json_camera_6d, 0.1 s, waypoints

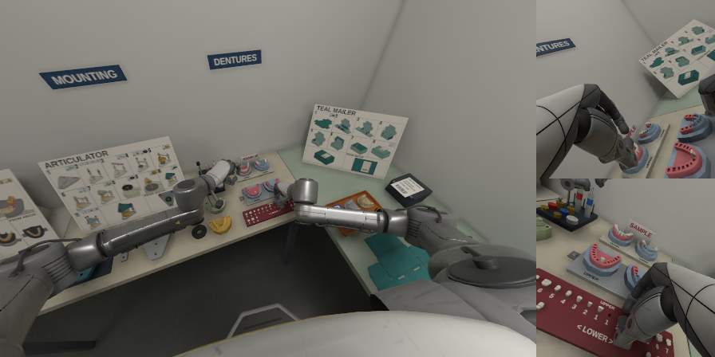R 43 104 789, -14 68 72, -32 -72 62, 0, tips 18 39 122, 19 63 124, 6 47 80, -11 44 71. L -128 -11 737, 27 17 95, -39 92 -5, 0, tips 18 -39 122, 19 -63 124, 7 -47 80, -11 -43 71. Base. Head -12 48. Camera 1526, 0 -66 -75
{"right": {"position": [0.043, 0.104, 0.789], "rotation": [-0.937, 0.142, -0.320, -0.320, -0.719, 0.617], "gripper": 0.000, "thumb": [0.018, 0.039, 0.122], "index": [0.019, 0.063, 0.124], "middle": [0.006, 0.047, 0.080], "ring": [-0.011, 0.044, 0.071]}, "left": {"position": [-0.128, -0.011, 0.737], "rotation": [0.878, 0.359, -0.316, -0.394, 0.917, -0.053], "gripper": 0.000, "thumb": [0.018, -0.039, 0.122], "index": [0.019, -0.063, 0.124], "middle": [0.007, -0.047, 0.080], "ring": [-0.011, -0.043, 0.071]}, "base": [0.000, 0.000, 0.000], "head": [-0.216, 0.843]}

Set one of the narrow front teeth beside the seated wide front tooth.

{"right": {"position": [0.043, 0.104, 0.789], "rotation": [-0.937, 0.142, -0.320, -0.320, -0.719, 0.617], "gripper": 0.000, "thumb": [0.018, 0.039, 0.122], "index": [0.019, 0.063, 0.124], "middle": [0.006, 0.047, 0.080], "ring": [-0.011, 0.044, 0.072]}, "left": {"position": [-0.128, -0.011, 0.737], "rotation": [0.878, 0.360, -0.315, -0.395, 0.917, -0.053], "gripper": 0.000, "thumb": [0.017, -0.039, 0.123], "index": [0.018, -0.062, 0.124], "middle": [0.007, -0.047, 0.080], "ring": [-0.011, -0.044, 0.072]}, "base": [0.000, -0.001, -0.001], "head": [-0.221, 0.841]}
